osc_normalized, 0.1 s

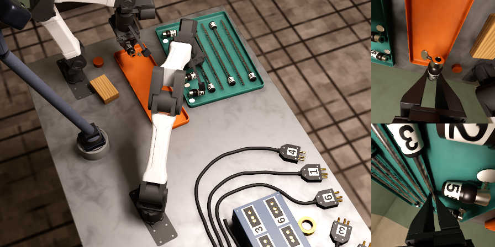R 463 125 842, 44 41 -80, -90 14 -42, 9. L 254 253 918, 3 30 -95, -100 3 -2, 22. Camera -216 -974 2376, 28 49 -83, 88 -48 1

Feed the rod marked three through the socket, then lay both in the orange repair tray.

[-0.004, -0.004, 0.003, -0.007, 0.005, 0.001, 1.00, 0.000, 0.000, 0.000, 0.000, 0.000, 0.000, 0.67]
